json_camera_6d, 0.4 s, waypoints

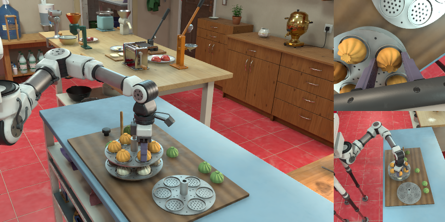R -77 145 1151, -4 92 39, 2 40 -92, 47. Base. Camera 706, 4 -92 -40
{"arm": {"position": [-0.077, 0.145, 1.151], "rotation": [0.999, 0.028, 0.036, 0.022, 0.396, -0.918], "gripper": 0.047}, "base": [0.000, 0.000, 0.000]}

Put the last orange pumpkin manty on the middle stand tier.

{"arm": {"position": [-0.078, 0.145, 1.151], "rotation": [0.999, 0.026, 0.036, 0.023, 0.396, -0.918], "gripper": 0.060}, "base": [0.000, 0.000, 0.000]}
